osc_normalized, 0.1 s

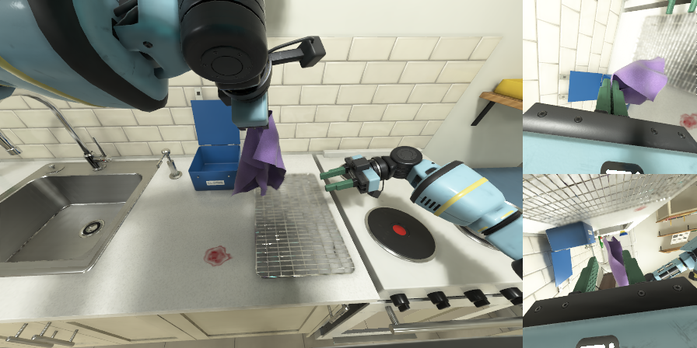R 526 -218 1051, 1 95 -31, -100 1 -1, 41. L 500 -19 1274, 75 -17 -64, -65 0 -76, 2. Base. Head -3 40. Camera 151 -4 1405, 76 -4 -64, -5 -100 0

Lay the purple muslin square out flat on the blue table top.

[0.000, 0.018, 0.005, 0.027, -0.015, -0.014, 0.25, 0.001, 0.000, 0.012, 0.000, 0.000, 0.000, 1.00, 0.000, 0.000, 0.000, 0.000, 0.000]
